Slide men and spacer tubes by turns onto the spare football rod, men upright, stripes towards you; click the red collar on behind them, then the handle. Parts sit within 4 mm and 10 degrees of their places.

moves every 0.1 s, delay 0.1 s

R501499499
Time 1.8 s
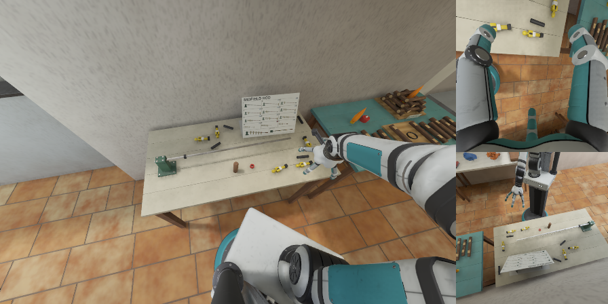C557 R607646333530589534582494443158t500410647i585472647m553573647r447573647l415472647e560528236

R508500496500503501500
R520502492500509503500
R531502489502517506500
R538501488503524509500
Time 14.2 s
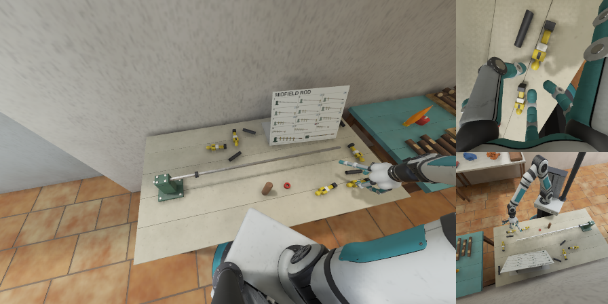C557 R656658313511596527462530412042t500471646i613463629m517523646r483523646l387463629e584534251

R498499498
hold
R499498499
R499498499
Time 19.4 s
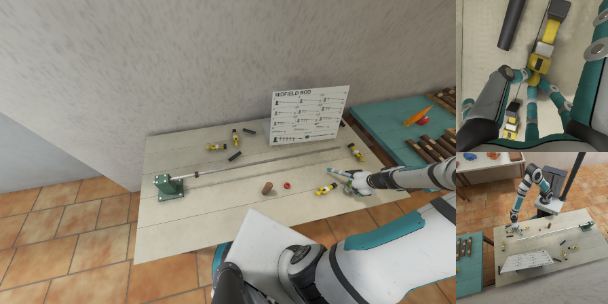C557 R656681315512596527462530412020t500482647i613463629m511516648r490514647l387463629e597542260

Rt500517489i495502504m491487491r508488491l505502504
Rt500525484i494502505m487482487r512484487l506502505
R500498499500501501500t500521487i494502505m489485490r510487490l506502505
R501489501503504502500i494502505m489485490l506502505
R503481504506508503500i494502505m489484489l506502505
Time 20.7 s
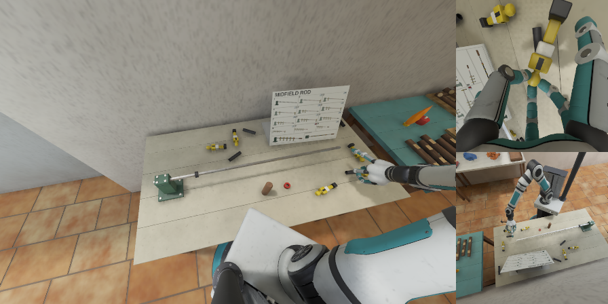C557 R661661328507584554415534460016t500485645i593469643m510515646r492512646l407469643e594539255

R509481527518521516500t500526482i497501501m485477483l503501501
R507485526518519517500
R505489524519517519500
R503491523520515520500
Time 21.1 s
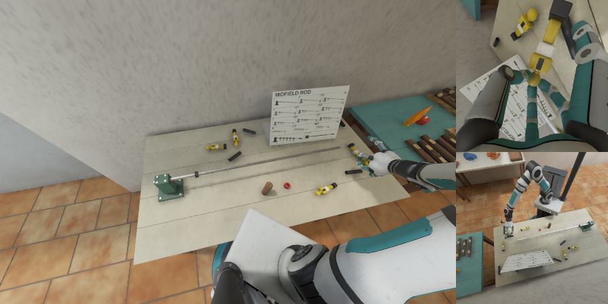C557 R665653340510570571402518496015t500486645i589471645m510515646r492512646l411471645e596540256

R501494519520513521500
R498497516521511522500
R496499513522509523500
R493501510522508522500
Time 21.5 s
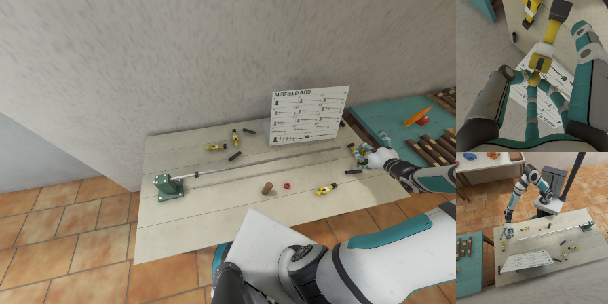C557 R666651349507552585402489515015t500486645i589471645m510515646r492512646l411471645e603545259

R489501507520506520500
R485501505518505518500
R483501502513503513500
R482501499507501508500
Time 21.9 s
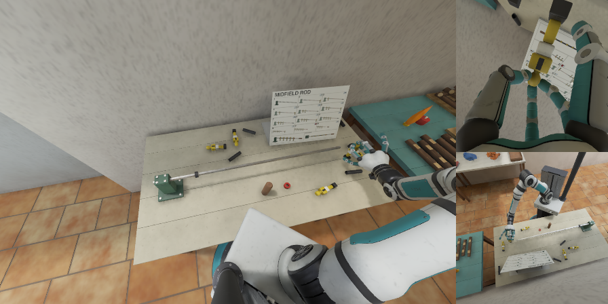C557 R662650354505523597414451516015t500486645i589471645m510515646r492512646l411471645e609551263

R487499498t501521487i499501501m488480486r512486489l501501501
R495499499501499501500t501518489m489482488r510488491
R499499499501499500500t501518489
Rt501519488
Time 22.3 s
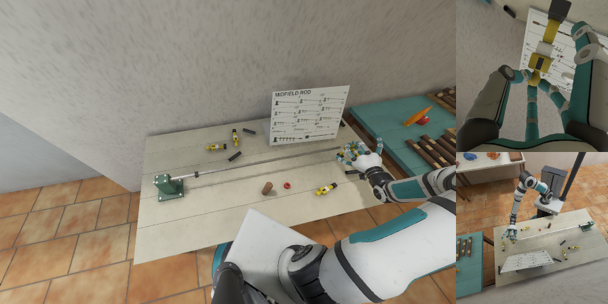C557 R657650354505518598418444514016t500485646i589471645m511515646r492512646l411471645e610552264

hold
R498499500
R493496502498499501500
R487492504497498502500
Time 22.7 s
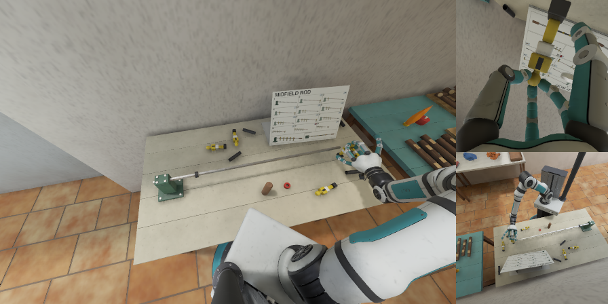C557 R656651354504517598418444513016t500485646i588472646m511515646r492512646l412472646e610552264

R484492502
R484495500498499501500
R486498498
R487499497500500500500
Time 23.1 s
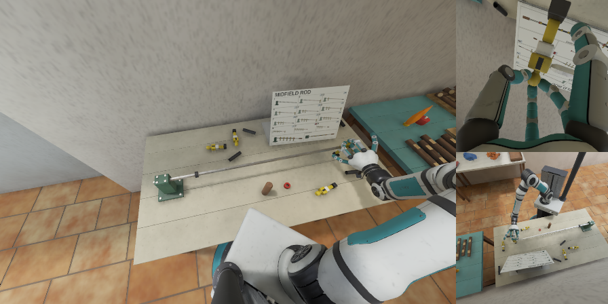C557 R651648355502520598419442513016t500485646i588472646m511515646r492512646l412472646e606549264

R481500495
R476499494
R474499493t501519488i501499500r510489491l499499500
R477499494t501519488
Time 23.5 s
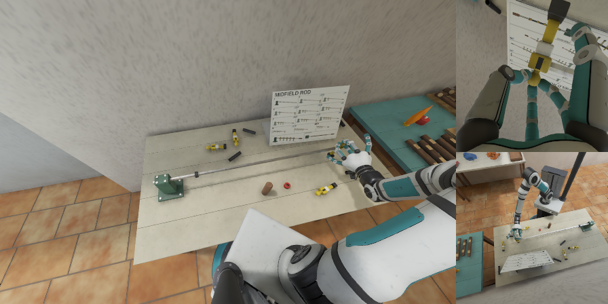C557 R643648353502521598419442514016t500485646i588472646m511515646r492512646l412472646e602546263

R486499496t501519488
R495499498t501519488
Rt501519488i500500499l500500499
Rt501519488
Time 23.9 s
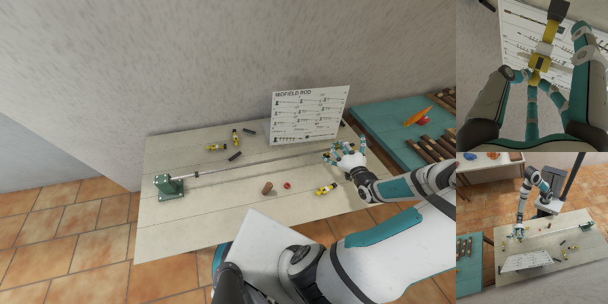C557 R637648352502521598419442514016t500485646i590471645m511515646r492512646l410471645e599544263

Rt501514492m491486491r508492494
Rt500505497i501500500m497495497r503497498l499500500
Rt500499500m500501500r500501500
Ri500500501l500500501
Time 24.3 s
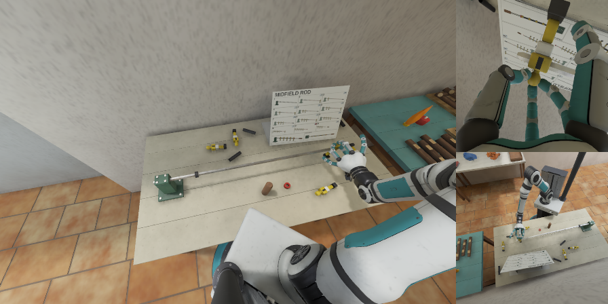C557 R637648352502521598419442513017t500484646i590471645m511515647r492513646l410471645e599544263

Rm500501500r500501500
Rt500500499m500500499r500501499
Rt500497499m502502499r498502499
Rt500492500i507498496m504505500r495506500l493498496
Rt500489500i515495491m506508500r493508501l485495491
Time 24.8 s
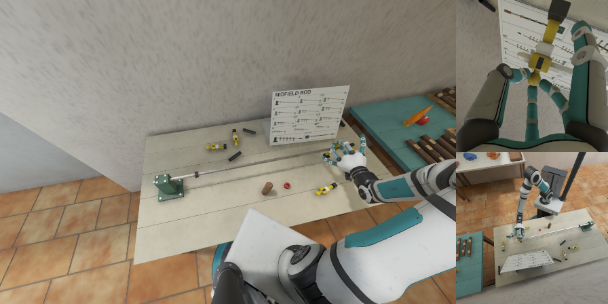C557 R637648352502521598419442513021t500482646i590471646m512517646r491514646l410471646e599544263

Rt500492501i516495489m504505500l484495489
Ri514495489m501502500l486495489
Ri509497493l491497493
R500499498499500499500i508497493l492497493
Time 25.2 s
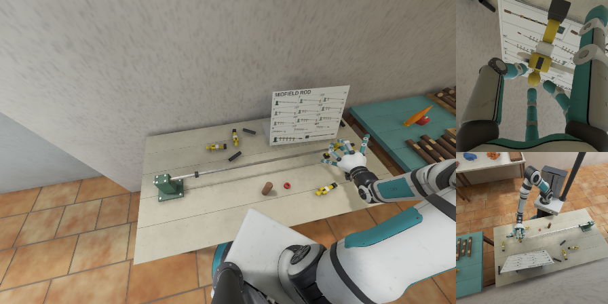C557 R637648352502521598419442513039t500472646i604466637m517523646r485521646l396466637e599544263

R501497492497501496500
R503495486493502492500i504499496l496499496
R507496484487503487500
R511498484482502482500t500499500m501501500r499502500
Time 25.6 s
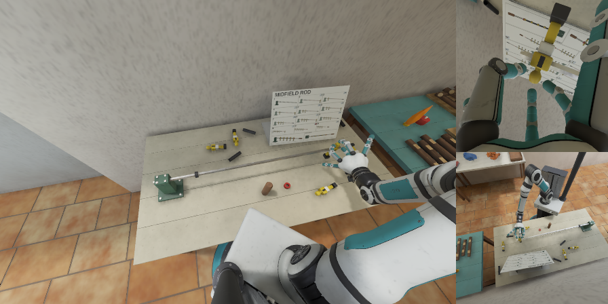C557 R638648349504525597416448517040t500472647i611464630m516523646r484522647l389464630e596542260

R515501485479501479500t500495500m503504500r497505500
R520504486477501478500t500492500m505507500r495507500
R523506487475501478500t500491500m505507500r495507500
R525508488474500479500
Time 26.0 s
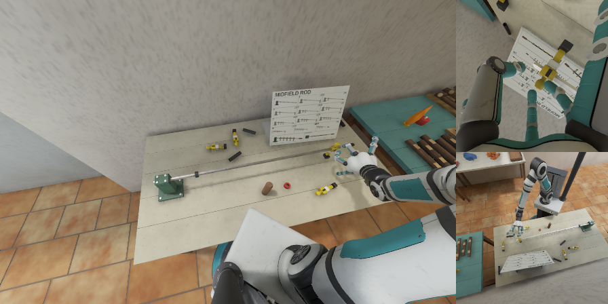C557 R644649343517549585406481530048t500468647i612464629m518526646r481526647l388464629e587535254

R526510490474499480500
R527513491473499481500
R527514493472499483500
R526514495471499484500
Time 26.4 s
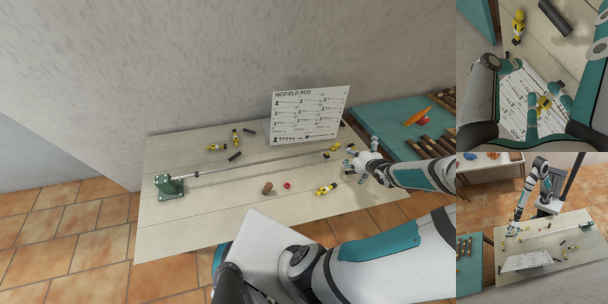C557 R655653338532568566406516529059t500462647i613464629m522530646r478530647l387464629e583534254

R525514497471499484500
R522515499470498486500
R518514500472499488500
R514512500475499490500
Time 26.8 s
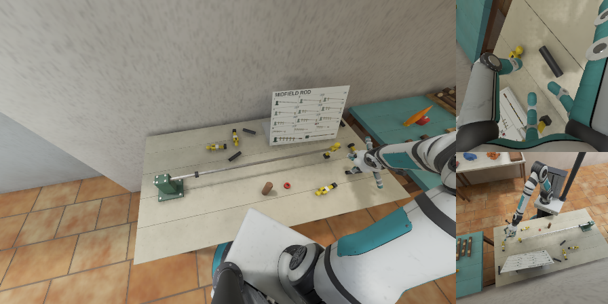C557 R667661335550581531414550510060t500462647i613464629m522530646r478531647l387464629e587538263

R511511500481499492500
R508511500487500495500
R504507500494500497500
hold
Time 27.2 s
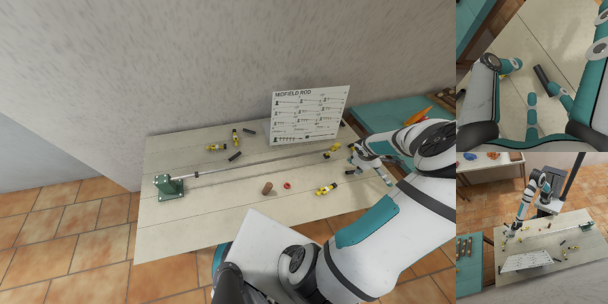C557 R672666334559580507420560493060t500462647i613464629m522530646r478531647l387464629e590544272

hold
R502511499
R505523499
R506527500
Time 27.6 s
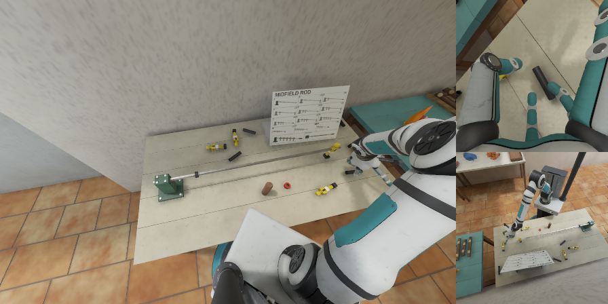C557 R673669335560580507421560492060t500462647i613464629m522530646r478531647l387464629e592546274

R505521500
R502511499
R501503498
R500499498500499500500
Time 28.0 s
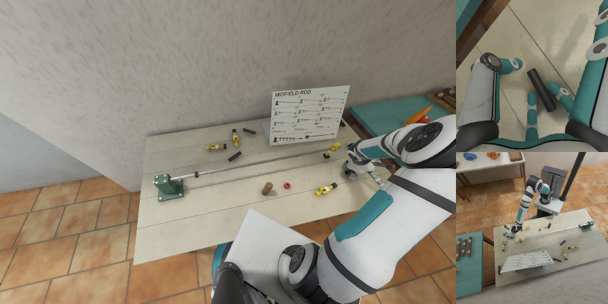C557 R675678335560580506421560492060t500462647i613464629m522530646r478531647l387464629e595551278

R500499499
hold
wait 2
R499500499t500504500m498497500r502497500
R499501499t500507500m496494500r504494500
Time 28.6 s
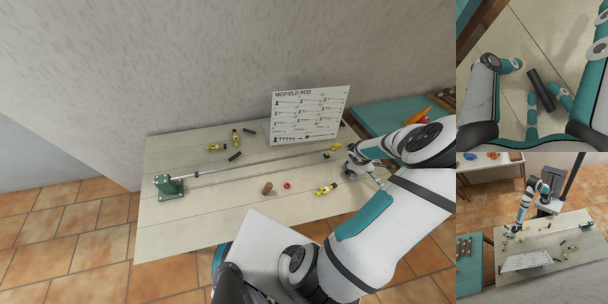C557 R675678335560580507421560491060t500462647i613464629m522530646r478531647l387464629e596551278

R498501499t500510500m494492500r506492500
R498501499t500511500m493491500r507491500
Rt500512500m493490500r507490500
R499500499t500507500m497495500r504495500
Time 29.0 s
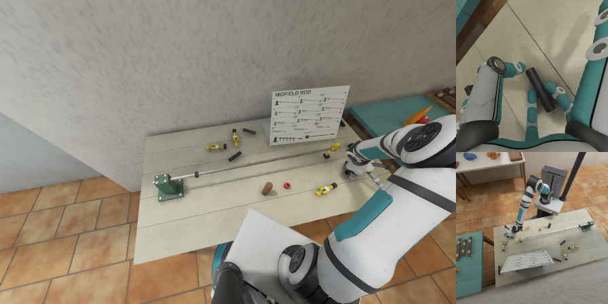C557 R674679335560580507421560491042t500471647i613464629m517524647r483524647l387464629e595551279

Rt500501498i499500501m499499498r501499498l501500501
Rt500501497i495501504m497499497r503499497l505501504
Rt500504496i494502505m495496496r505496496l506502505
Rt500505497i494502505m495496497l506502505
